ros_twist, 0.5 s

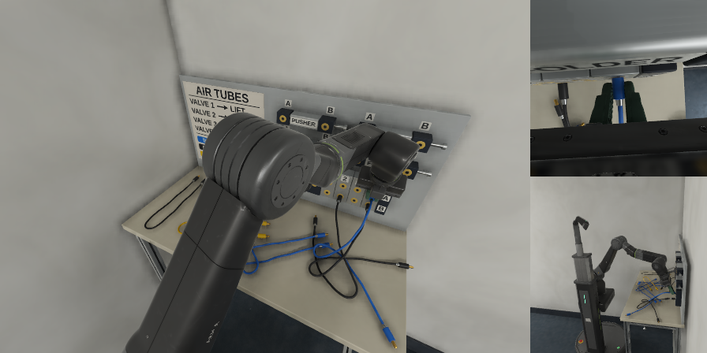R -190 -682 954, 1 -43 -90, -100 -1 0, 13. Base. Head -63 37. Camera -132 -81 1416, 36 -71 -60, -89 -45 0

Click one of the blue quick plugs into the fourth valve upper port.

twist: {linear: {x: 0.000, y: 0.001, z: 0.002}, angular: {x: 0.00, y: 0.00, z: 0.00}}
gripper: {position: 0.032}
cmd_vel: {linear: {x: 0.000, y: 0.001}, angular: {z: -0.001}}
head: {pan: 0.00, tilt: 0.00}
